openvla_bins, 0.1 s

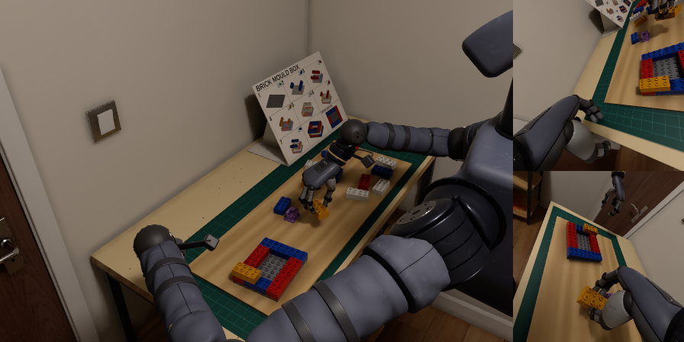R 171 96 1247, 4 83 55, -92 25 -30, 26, tips 15 27 124, 24 67 126, 6 67 125, -10 42 56, -22 42 51. L -175 238 1012, 4 83 55, 12 54 -83, 42, tips 15 -18 124, 23 -75 125, 7 -75 125, -10 -40 66, -21 -39 60. Camera 852, -4 -84 -55

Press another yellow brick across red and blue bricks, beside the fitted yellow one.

115 141 109 128 116 120 29 128 128 128 128 128 128 128 128 128 128 128 128 128 128 128 128 128 128 128 128 128 111 128 128 128 128 128 128 128 128 128 128 128 128 128 128 128
